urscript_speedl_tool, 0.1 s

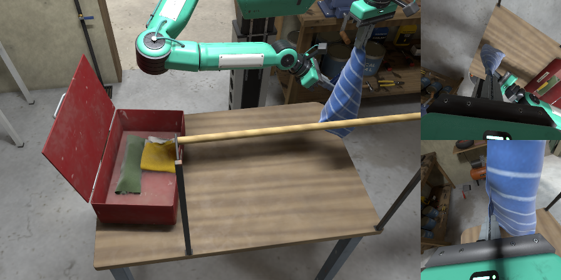R 378 787 880, 81 59 1, 1 0 -100, 2. L 405 597 839, -1 100 -1, -91 -1 -41, 2. Base. Camera 1091, 0 77 64, 100 0 0

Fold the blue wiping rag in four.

speedl(in_tool([-0.056, 0.005, -0.092, 0.06, -0.17, -0.12]), a=5) # right
rq_move(248) # right
speedl(in_tool([0.004, -0.028, 0.031, -0.17, -0.04, -0.62]), a=5) # left
rq_move(249) # left
set_base([0.000, 0.000, 0.00])
